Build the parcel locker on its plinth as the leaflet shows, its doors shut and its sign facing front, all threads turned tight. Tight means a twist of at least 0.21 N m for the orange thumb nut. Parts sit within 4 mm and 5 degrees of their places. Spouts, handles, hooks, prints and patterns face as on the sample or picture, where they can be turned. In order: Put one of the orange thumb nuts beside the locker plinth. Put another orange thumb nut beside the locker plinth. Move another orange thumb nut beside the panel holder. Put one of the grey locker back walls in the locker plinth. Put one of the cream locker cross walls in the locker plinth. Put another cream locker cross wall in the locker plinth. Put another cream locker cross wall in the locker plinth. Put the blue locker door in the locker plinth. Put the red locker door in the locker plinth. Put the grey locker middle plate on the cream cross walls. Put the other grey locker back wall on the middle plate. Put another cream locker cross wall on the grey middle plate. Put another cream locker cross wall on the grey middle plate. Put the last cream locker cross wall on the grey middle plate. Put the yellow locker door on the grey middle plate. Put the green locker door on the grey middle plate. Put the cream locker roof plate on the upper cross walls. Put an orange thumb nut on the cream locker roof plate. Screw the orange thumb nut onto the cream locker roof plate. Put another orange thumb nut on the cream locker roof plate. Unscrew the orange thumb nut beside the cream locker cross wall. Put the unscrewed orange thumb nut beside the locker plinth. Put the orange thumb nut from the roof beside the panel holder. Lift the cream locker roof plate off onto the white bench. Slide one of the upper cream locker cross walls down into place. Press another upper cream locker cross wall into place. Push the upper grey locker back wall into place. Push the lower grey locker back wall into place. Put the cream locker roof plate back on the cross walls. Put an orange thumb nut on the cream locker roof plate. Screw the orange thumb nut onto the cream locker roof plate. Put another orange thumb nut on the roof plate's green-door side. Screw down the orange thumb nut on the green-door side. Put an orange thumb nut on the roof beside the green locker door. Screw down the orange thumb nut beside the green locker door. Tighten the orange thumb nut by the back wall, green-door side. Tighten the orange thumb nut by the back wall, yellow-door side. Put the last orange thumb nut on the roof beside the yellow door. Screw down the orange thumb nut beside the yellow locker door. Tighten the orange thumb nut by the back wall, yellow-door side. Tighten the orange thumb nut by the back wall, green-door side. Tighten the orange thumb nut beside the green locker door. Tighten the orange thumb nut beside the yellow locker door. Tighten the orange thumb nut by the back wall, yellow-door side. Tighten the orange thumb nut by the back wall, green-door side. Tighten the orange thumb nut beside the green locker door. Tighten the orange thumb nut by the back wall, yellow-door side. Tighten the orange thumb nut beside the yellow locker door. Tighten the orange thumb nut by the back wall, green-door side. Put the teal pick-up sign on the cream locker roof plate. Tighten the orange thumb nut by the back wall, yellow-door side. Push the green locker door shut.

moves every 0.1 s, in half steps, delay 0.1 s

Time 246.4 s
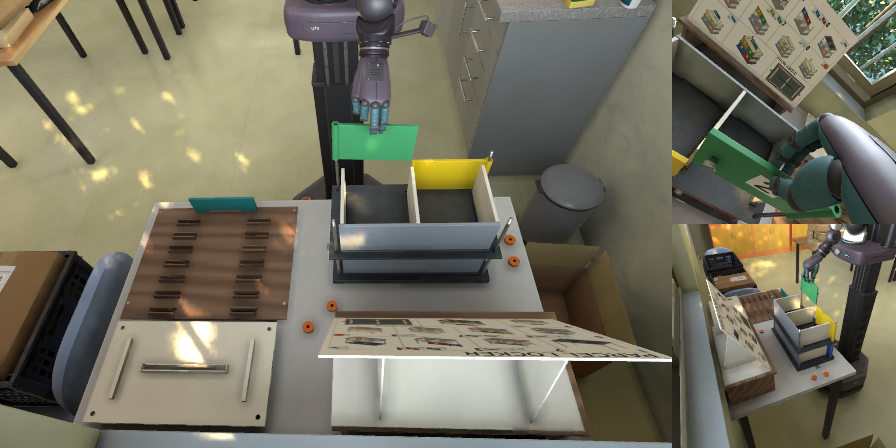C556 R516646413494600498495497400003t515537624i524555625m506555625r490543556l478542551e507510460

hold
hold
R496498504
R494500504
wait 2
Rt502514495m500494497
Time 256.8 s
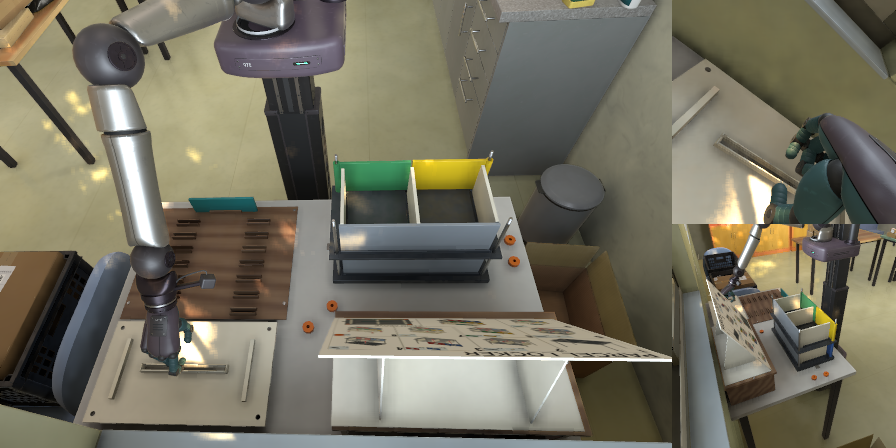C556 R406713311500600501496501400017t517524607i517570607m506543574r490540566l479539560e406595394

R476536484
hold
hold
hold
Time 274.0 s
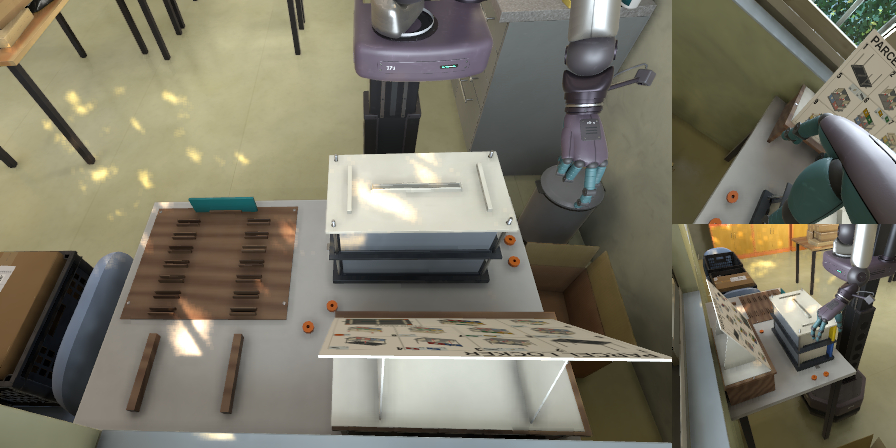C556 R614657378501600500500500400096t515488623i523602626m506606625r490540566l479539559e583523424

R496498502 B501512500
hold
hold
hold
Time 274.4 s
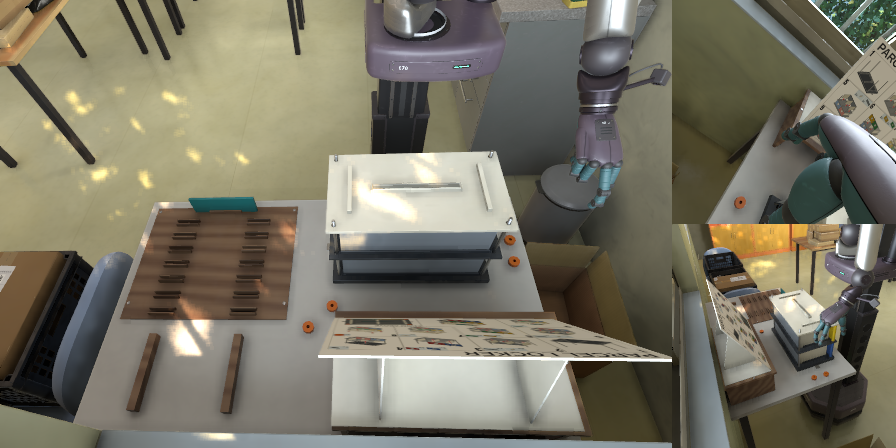C556 R618657377502600500500500400096t515488623i523602626m506606625r490540566l479539559e589523424

hold
hold
hold
R496498502
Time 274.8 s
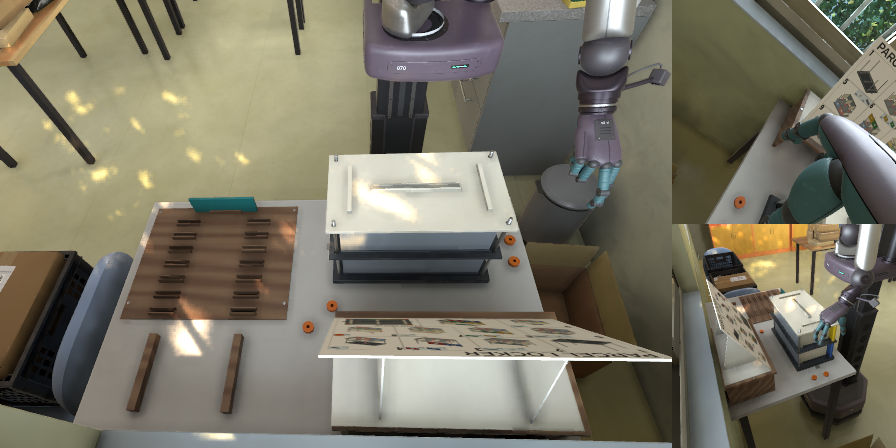C556 R619657377501600500500500400096t515488623i523602626m506606625r490540566l479539559e589523424

hold
hold
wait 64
R498500502
R500506500500500498500
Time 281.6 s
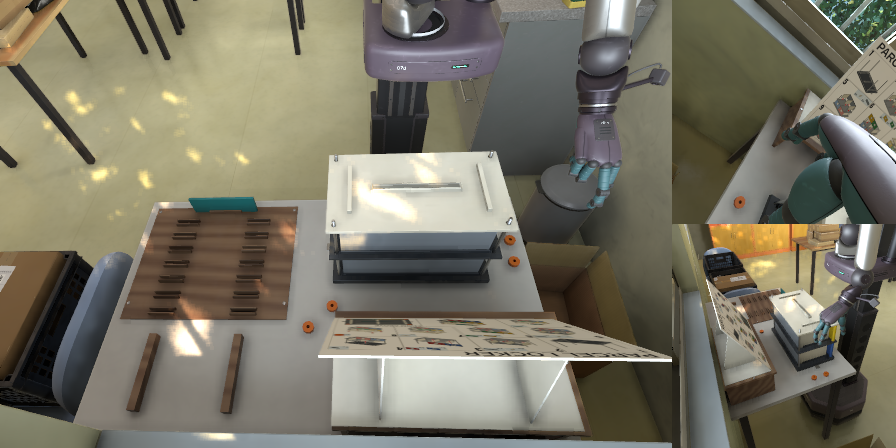C556 R618657377502600500500500400096t515488623i523602626m506606625r490540566l479539559e589523424

R504520500500502496500e522518502
R508538498502504494500e540532505
R510556498502506492500e560550511
R510572498502506492500e574564517
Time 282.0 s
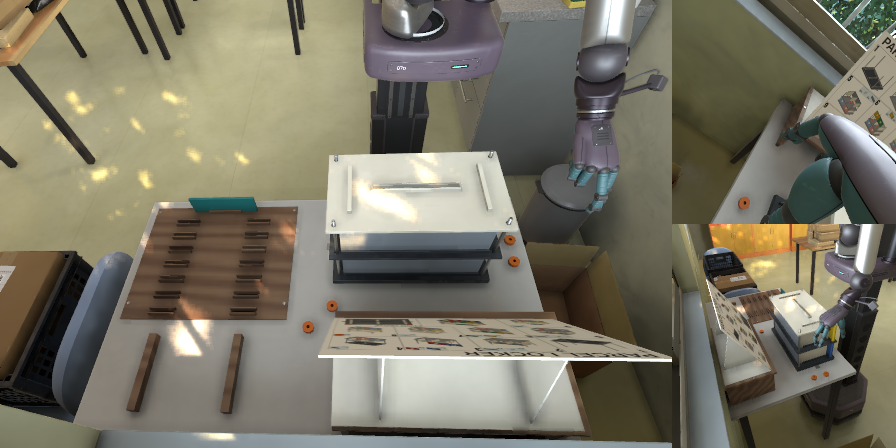C556 R620663377504600500499501400096t515488623i523602626m506606625r490540566l479539559e595528424

R506586500504506492500e584580527
R500594500504506494500e587594537
R492596498504508496500e587604547
R484594496502508500500e583612557
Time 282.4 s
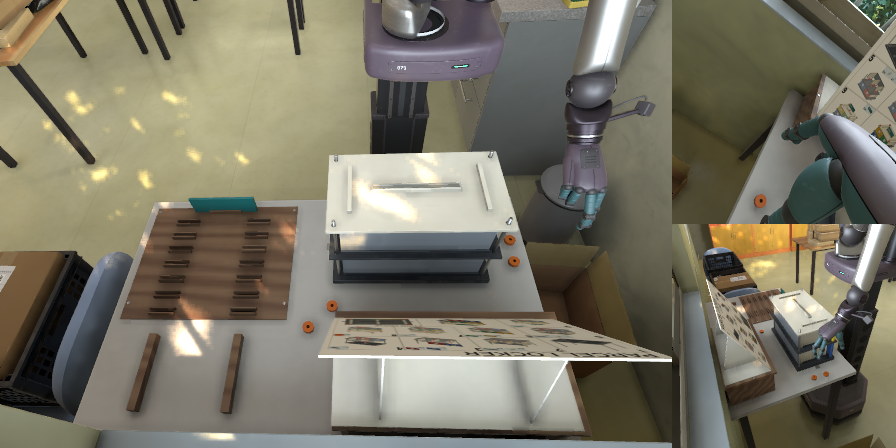C556 R621678377508600503495503400096t515488623i523602626m506606625r490540566l479539559e609542429

R476586492502508504500e575614565
R472576490500508508500e565612571
R470560486498508510500e551604571
R470546486496506510500e539594567
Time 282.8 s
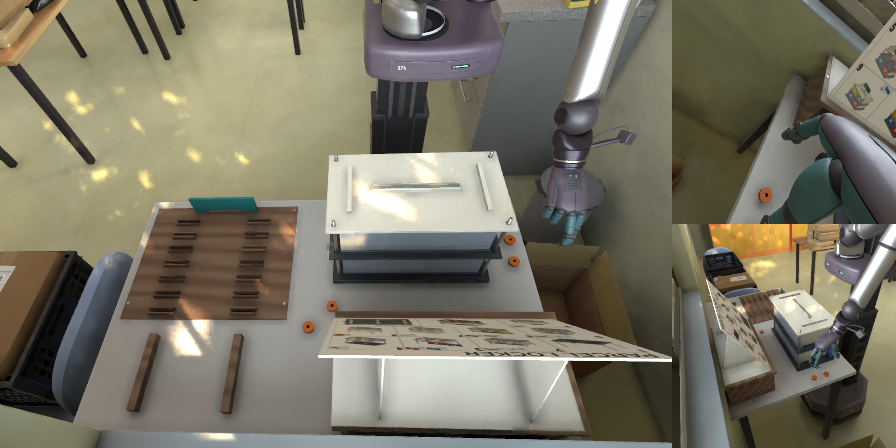C556 R617692375504600503490504401096t515488623i523602626m506606625r490540566l479539559e620560439

R474534486494504508500e527576556
R482522488494504506500e519558546
R488512492e511538532
Re506520518
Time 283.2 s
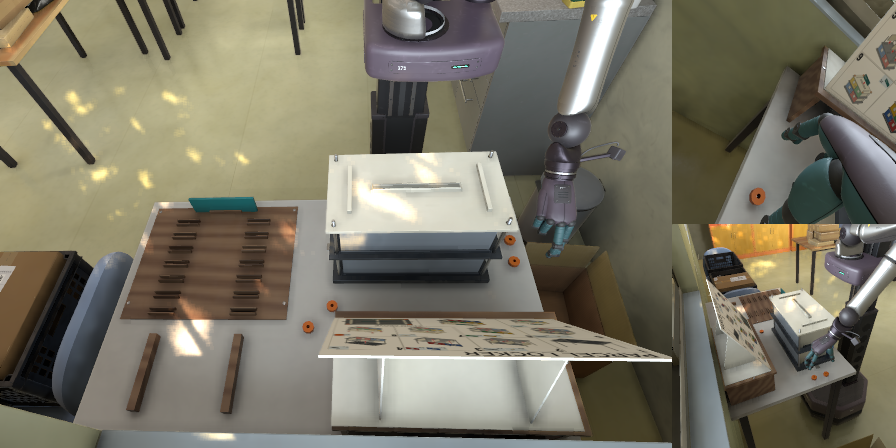C556 R614697372500600500488500401096t515488623i523602626m506606625r490540566l479539559e624571447

hold
hold
hold
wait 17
R496474502t500511502i500497500m500494500
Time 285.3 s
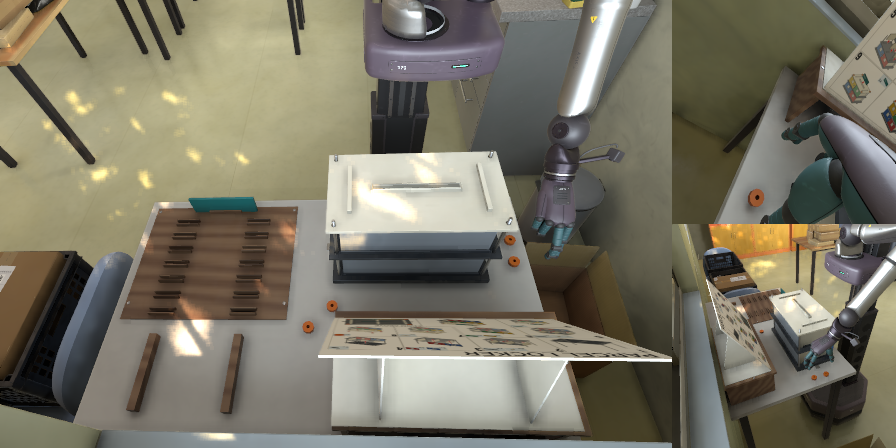C556 R613697372500600500488500401096t515488623i523602626m506606625r490540566l479539559e624572447

R494458502t500517502i500491500m500488500
R486482504t500515501m500488500
R478532504t500510500m500488500
R472584504t500510500i500493499m500488500
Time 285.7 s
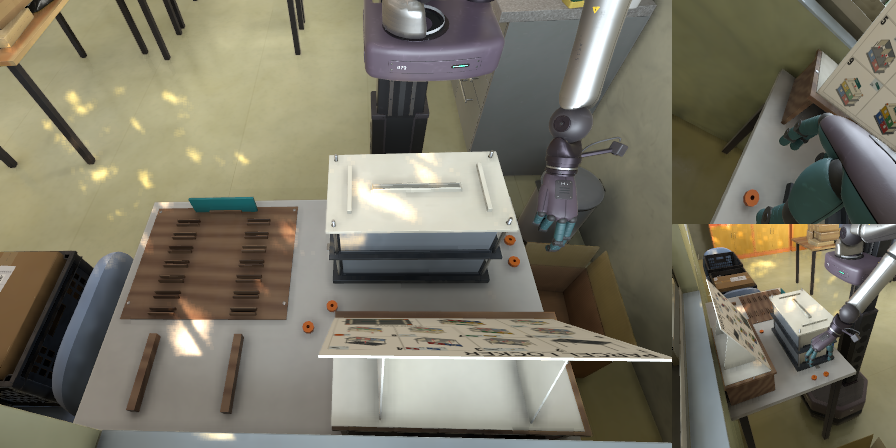C556 R612694373500600500488500401073t515505625i523592626m506593625r490540566l479539559e623569446

R470612500t500512500i500490500m500488500
R466620499t500511500i500490500m500488500
R464614499500500500500t500509500i500489500m500488500
R472594502t500508500i500489500m500489500
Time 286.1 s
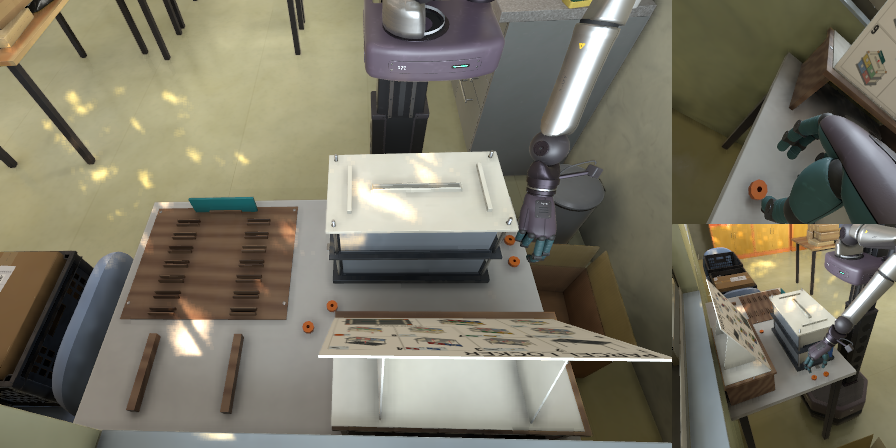C556 R607714372500600500488500401047t515517625i523581626m506578625r490540566l479539559e624585440

R482572502t500502500i500490500m500495500
R492542502t500503500m500496500
Rt500504499i500497499m500497499
Rt501515497i500494499m500492498r500501498l500500498
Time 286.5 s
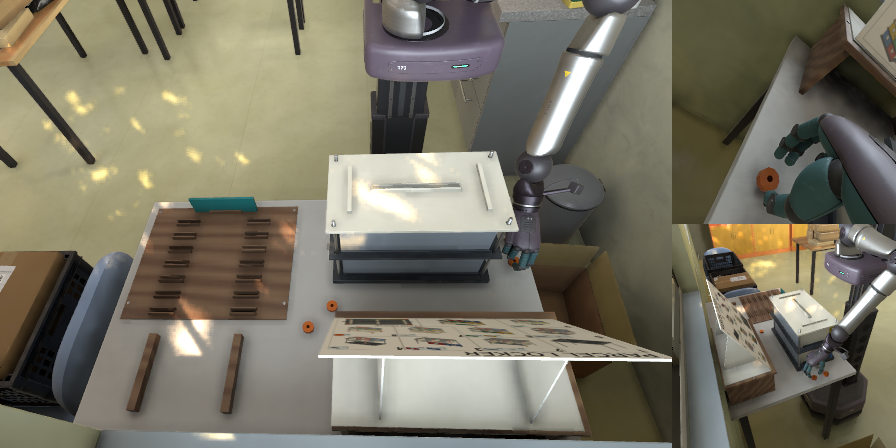C556 R605723372500600500488500401034t515522625i523571626m506571625r490540566l479539559e624594438

Rt500501500i500499500m501500500r500500501l501500500
Rm500502501r500500501
Rl500500501
R498506500
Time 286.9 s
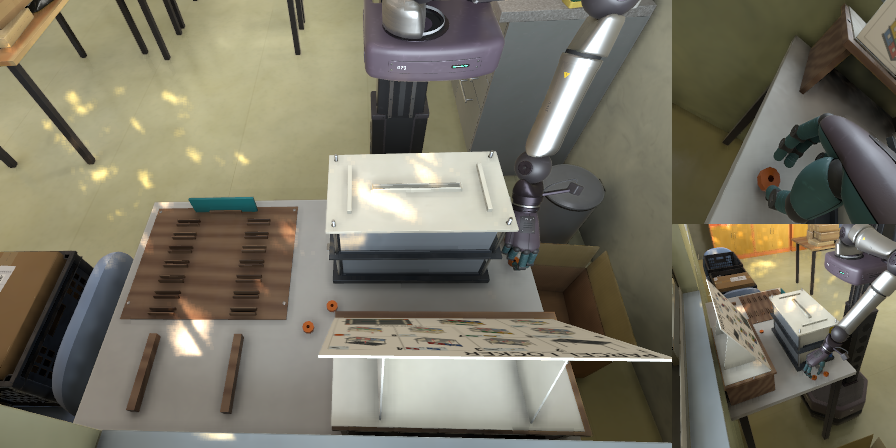C556 R605723372500600500488500401031t515524625i523569625m506570625r490540566l479539559e624594438

R498518500t500499500
R498528500
R498532500
R498526502
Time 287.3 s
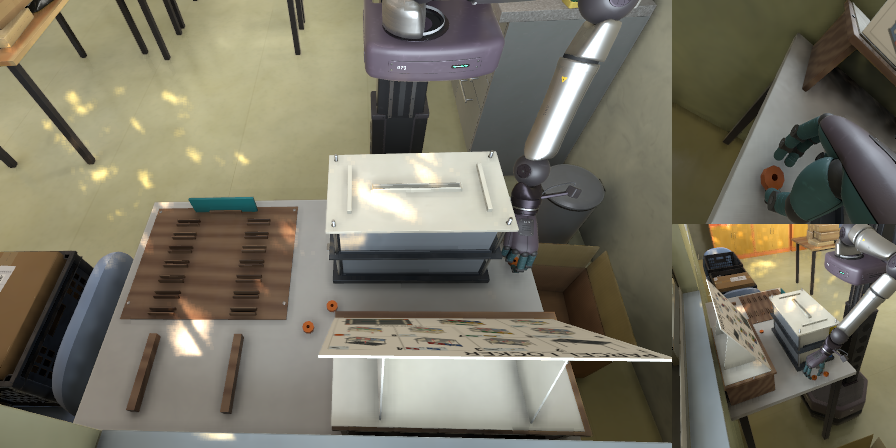C556 R605726372500600500488500401032t515523625i523570626m506570625r490540566l479539560e623597438

R498516502
hold
hold
hold
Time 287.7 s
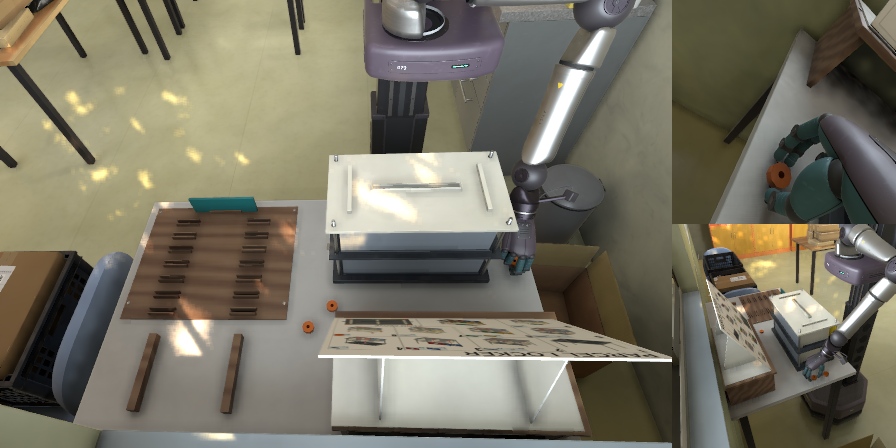C556 R605729372500600500488500401032t515523625i523570626m506570625r490540566l479539560e623601439

Rt500506500i500495500m500495500
hold
Ri500494500m500495500
Rt500501500i500494500m500495500
Rt500504499i500498499m500498499
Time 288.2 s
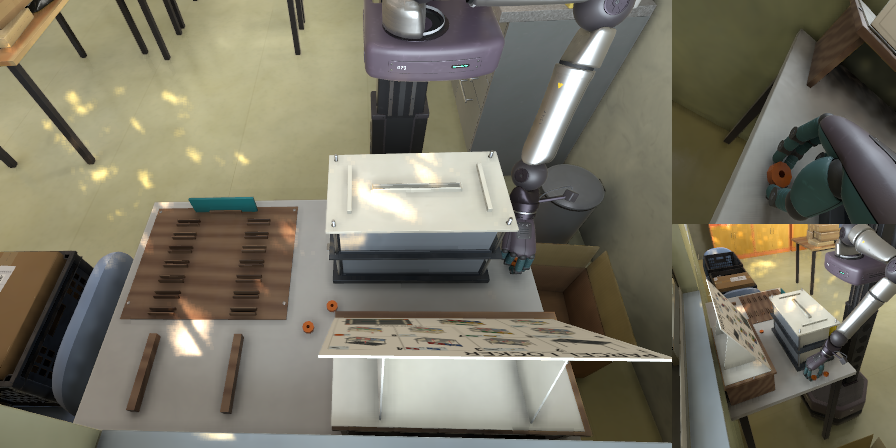C556 R605729372500600500488500401023t515527625i524564626m506565626r490540566l479539560e623601439

Rt501511497i500496498m500496498r500500498l500500498
Rt502519495i499494498m500494497r500500497l501500497
Rt502519494i499493498m500493497
R498494500i499492498m500492497r500500497l501501497
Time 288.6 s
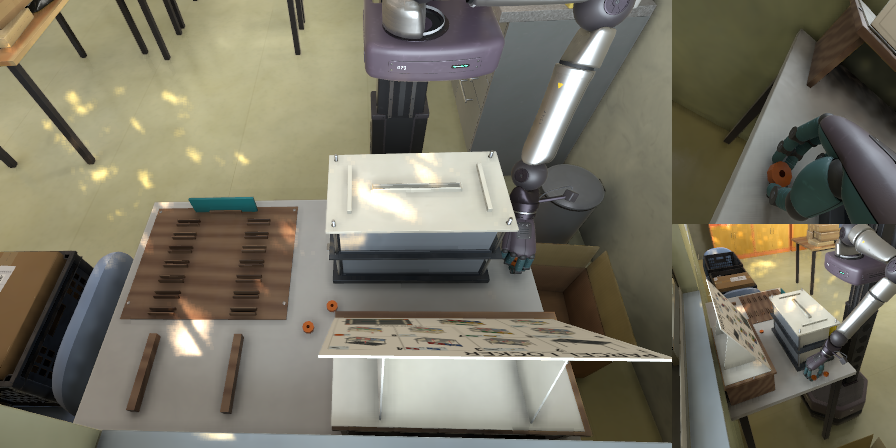C556 R605729372500600500488500401020t515530624i524564625m506565625r491540564l479539557e623601439

R498474500i498491497m500491497r500500497
R500446500500496500500t501516495l500500498
R508416498500482500500r500500497l500500498
R518396496500462500500
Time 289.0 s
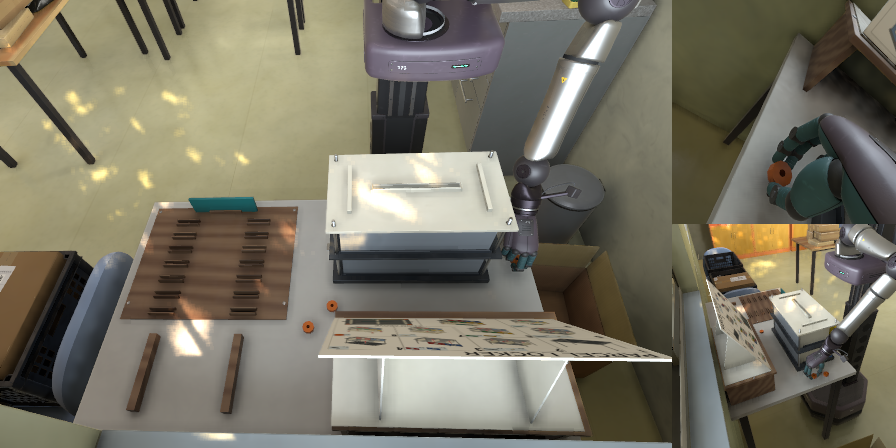C556 R605722372500600500491500400020t515530624i523564625m506565625r491540560l479540554e624593437

R528384494500436500500r499500497l500501498
R534378495500414500500
R528376494500400498500
R516376494502394498500r500501499l500501498e424366403
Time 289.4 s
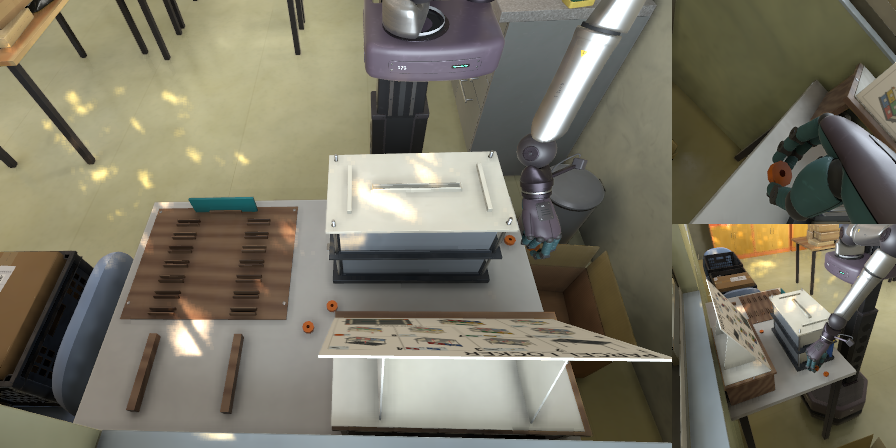C556 R610703371499600500533500406020t515530624i523564625m506565625r490540558l478541552e618569422

R496376494502394498500e408372406
R480376494502394498500e397378416
R464378491500394498500r500501499e389384426
R452382491500394498500e391398442
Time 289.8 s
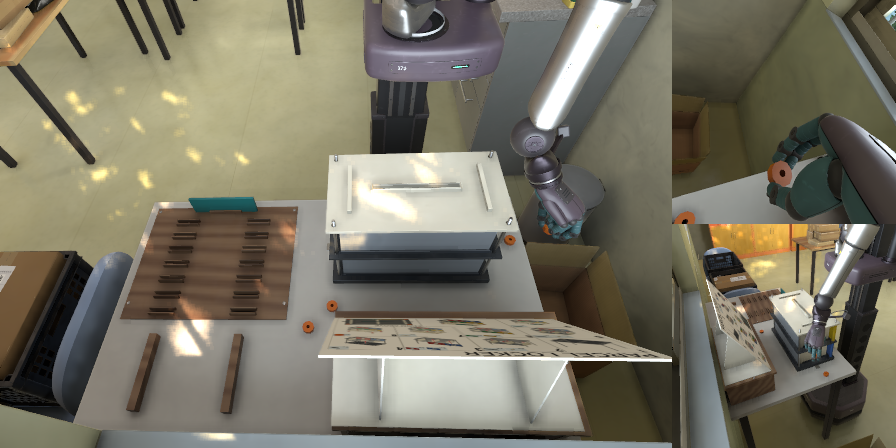C556 R609682369500600500582500442020t515530624i523564625m506565625r490541557l478541551e602548408

R440388489500394500500e403416460
R430392487500394500500r500502499e422434477
R420402485502392502500
R412414485502394502500
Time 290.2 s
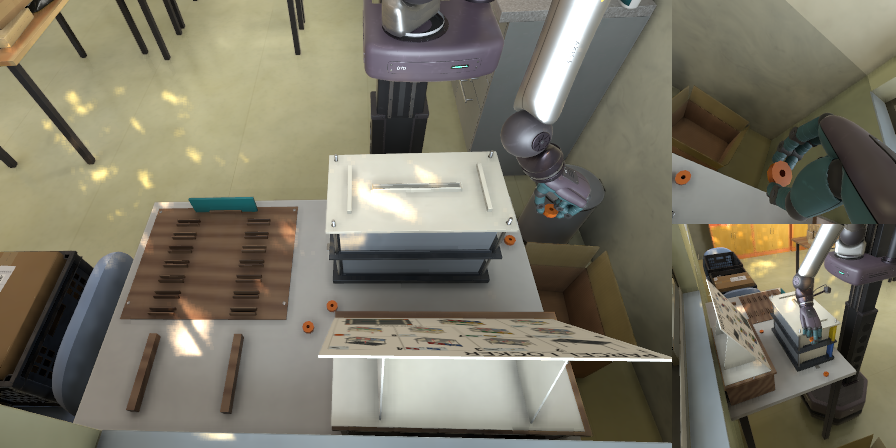C556 R599664367501600499600499500020t515530624i523564625m506565625r490543556l478542551e588536403

R404440482502396504500
R402468480502404502500
R422502483502426502500
R448526489502452500500
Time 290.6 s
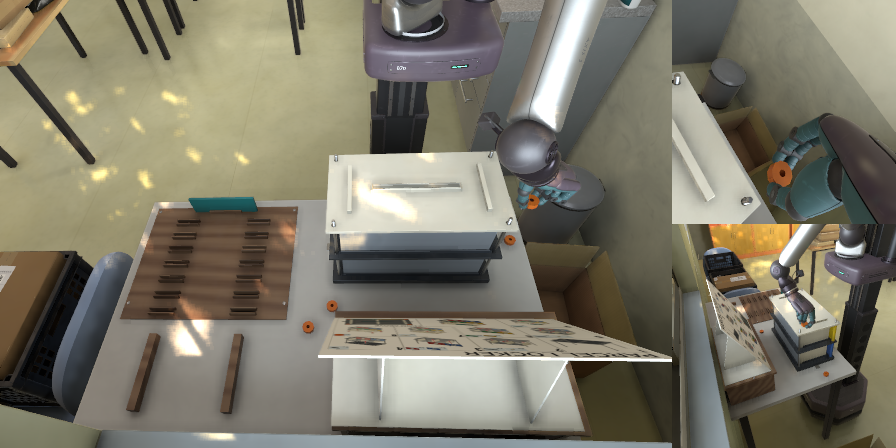C556 R584656364500600500585500553020t515530624i523564625m506565625r490543556l478542551e583537398

R474528496500476500500
hold
hold
hold
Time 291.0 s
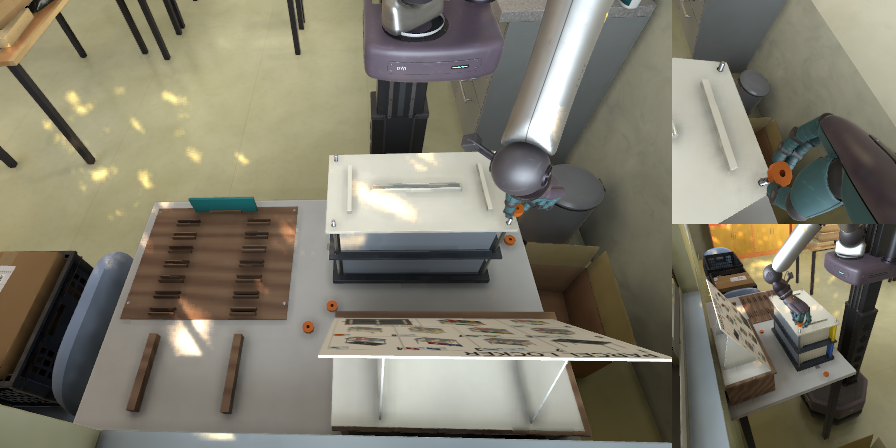C556 R581660364500600500579500562020t515530624i523564625m506565625r490543556l478542551e582540395

hold
R498502500
R496506500
R496510500
R496512502
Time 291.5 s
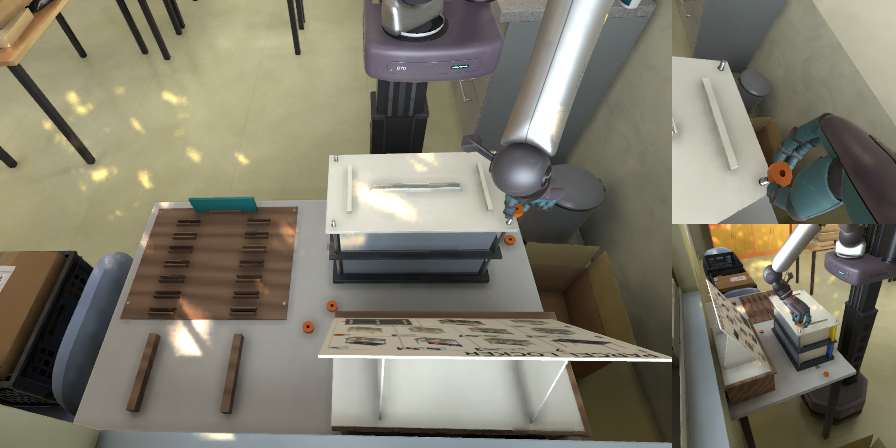C556 R581661363500600500579500562020t515530624i523564625m506565625r490543556l478542551e583541394

R496512502
R496514502
R498514502
R498514502
